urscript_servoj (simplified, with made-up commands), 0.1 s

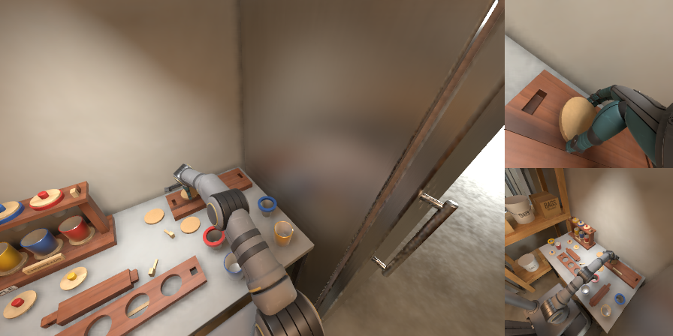R joints 4 64 14 49 -37 35 38, 713 9 57, 0 0 -100, 97 -26 0, 74, tips 12 -4 104, 20 83 105, 5 83 106. Torso joints 586. Base. Camera 13 112 710, 66 -42 -62, -54 -84 0
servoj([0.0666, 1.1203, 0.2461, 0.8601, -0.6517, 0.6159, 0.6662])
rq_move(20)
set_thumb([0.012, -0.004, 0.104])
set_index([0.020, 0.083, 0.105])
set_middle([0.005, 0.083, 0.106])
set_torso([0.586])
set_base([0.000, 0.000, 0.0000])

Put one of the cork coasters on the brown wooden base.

servoj([0.0620, 1.1190, 0.2445, 0.8607, -0.6526, 0.6173, 0.6702])
rq_move(68)
set_thumb([0.013, 0.011, 0.106])
set_index([0.019, 0.075, 0.107])
set_middle([0.005, 0.076, 0.106])
set_base([0.000, 0.000, 0.0001])
